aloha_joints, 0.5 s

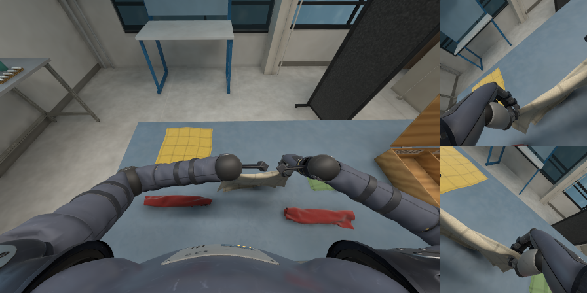R joints 9 65 -36 133 30 -71 55, 390 -264 148, -12 0 -99, 99 3 -12, 0, tips 16 44 122, 21 58 125, 4 58 125, -13 53 122, -27 56 109. L joints 44 12 -77 116 17 -108 83, 386 -34 159, -12 0 -99, -99 -3 12, 0, tips 15 -44 122, 21 -56 125, 4 -55 124, -12 -51 122, -27 -53 109. Torso joints 833. Base. Head 0 54. Camera 124 0 714, 58 0 -81, 0 -100 0
[0.767, 0.216, -1.351, 2.032, 0.295, -1.879, 1.456, 0.00, 0.015, -0.044, 0.122, 0.021, -0.056, 0.125, 0.004, -0.055, 0.124, -0.012, -0.051, 0.122, -0.027, -0.053, 0.109, 0.155, 1.132, -0.621, 2.318, 0.532, -1.244, 0.968, 0.00, 0.016, 0.044, 0.122, 0.021, 0.058, 0.125, 0.004, 0.058, 0.125, -0.013, 0.053, 0.122, -0.027, 0.056, 0.109, 0.833, 0.000, 0.000, 0.000, 0.000, 0.948]

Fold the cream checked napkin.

[0.768, 0.228, -1.308, 1.821, 0.397, -1.692, 1.366, 0.00, 0.017, -0.053, 0.119, 0.020, -0.048, 0.122, 0.004, -0.053, 0.123, -0.013, -0.051, 0.122, -0.027, -0.053, 0.109, 0.281, 0.976, -0.686, 2.088, 0.605, -1.282, 0.818, 0.00, 0.017, 0.052, 0.119, 0.021, 0.052, 0.123, 0.004, 0.055, 0.124, -0.013, 0.053, 0.122, -0.027, 0.056, 0.109, 0.833, 0.000, 0.000, 0.000, -0.002, 0.948]
